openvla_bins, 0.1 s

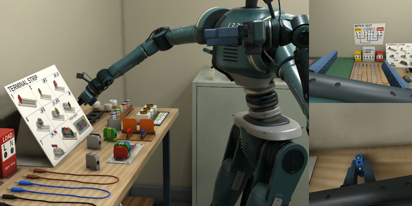R -359 33 2236, -72 67 18, 3 -23 97, 15. L 130 -151 1194, -99 5 14, 14 2 99, 110. Base. Camera 602, -2 -97 -24

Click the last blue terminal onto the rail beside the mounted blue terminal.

128 127 128 128 128 128 0 128 128 128 128 128 128 255 128 128 128
